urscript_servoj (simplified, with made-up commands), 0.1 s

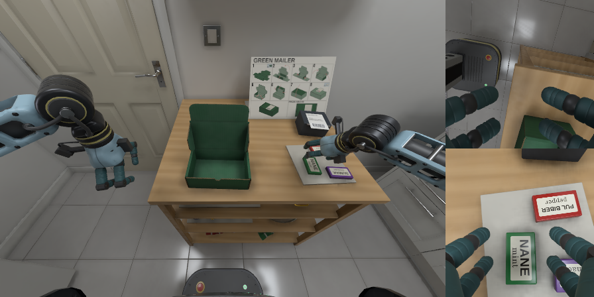R joints 63 83 -65 120 -115 68 -44, 503 -355 81, 50 -4 -86, -8 -100 0, 63, tips 19 -40 131, 19 40 131, -19 39 131, -19 -39 131. L joints 98 74 -82 129 -78 101 67, 362 258 151, 0 1 -100, 98 18 0, 38, tips 19 27 111, 19 -27 112, -19 -27 111, -19 27 112. Torso joints 662. Base. Head 0 47. Camera 132 0 502, 68 0 -73, 0 -100 0
right: servoj([1.0983, 1.4430, -1.1356, 2.0992, -2.0129, 1.1830, -0.7728])
right: rq_move(111)
right: set_thumb([0.019, -0.040, 0.131])
right: set_index([0.019, 0.040, 0.131])
right: set_middle([-0.019, 0.039, 0.131])
right: set_ring([-0.019, -0.039, 0.131])
left: servoj([1.7144, 1.2838, -1.4305, 2.2521, -1.3679, 1.7611, 1.1709])
left: rq_move(168)
left: set_thumb([0.019, 0.027, 0.111])
left: set_index([0.019, -0.027, 0.112])
left: set_middle([-0.019, -0.027, 0.111])
left: set_ring([-0.019, 0.027, 0.112])
set_torso([0.662])
set_base([0.000, 0.000, 0.0000])
set_head([-0.0015, 0.8209])

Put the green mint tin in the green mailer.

right: servoj([1.0496, 1.4333, -1.1681, 2.0787, -2.0552, 1.1203, -0.7562])
right: rq_move(110)
right: set_middle([-0.019, 0.040, 0.131])
right: set_ring([-0.019, -0.040, 0.131])
left: rq_move(169)
left: set_thumb([0.019, 0.028, 0.111])
left: set_middle([-0.019, -0.028, 0.112])
left: set_ring([-0.019, 0.028, 0.111])
set_head([0.0007, 0.8199])
